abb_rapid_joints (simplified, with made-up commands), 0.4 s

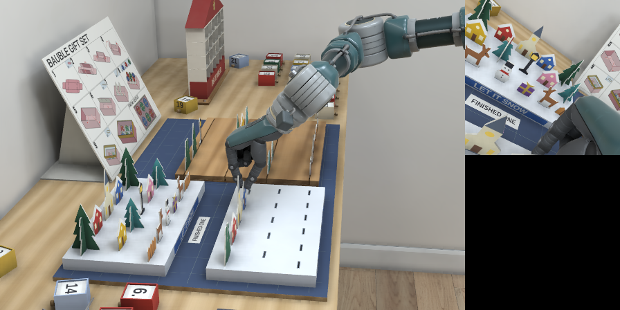R joints 78 19 -88 92 37 -84 88, 620 37 84, 9 0 -100, 98 -20 9, 0, tips 15 38 123, 17 50 125, 7 45 63, -10 43 56, -22 42 51. Torso joints 669. Base. Camera 498 1237 654, 11 -91 -39, -99 -11 -2
MoveAbsJ [78.3,18.9,-88.2,91.9,36.6,-84.2,87.6], v10, fine, tool0;
g_MoveTo 0.0;
Set_thumb [15.2,38.0,123.5];
Set_index [16.8,50.4,124.9];
Set_middle [6.7,45.2,63.1];
Set_ring [-10.1,43.2,55.5];
Set_little [-22.0,41.8,50.6];
Set_torso [668.9];
Set_base [0.0,0.0,0.0];

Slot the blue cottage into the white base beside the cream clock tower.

MoveAbsJ [78.0,18.8,-88.3,91.8,36.3,-84.1,87.8], v10, fine, tool0;
Set_thumb [16.1,45.7,121.4];
Set_index [17.9,42.3,121.8];
Set_middle [6.7,44.8,63.4];
Set_ring [-10.3,43.5,55.3];
Set_little [-21.6,41.8,50.6];
